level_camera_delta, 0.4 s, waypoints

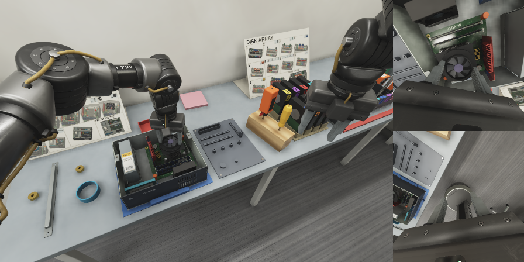R 289 340 315, 0 100 0, 93 0 -36, 56. L -98 552 469, 0 100 0, -99 0 13, 63. Base. Head -3 47. Camera 647, 0 73 68, 100 0 0

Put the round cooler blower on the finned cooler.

R500500500 L501505500500500500491 E501500
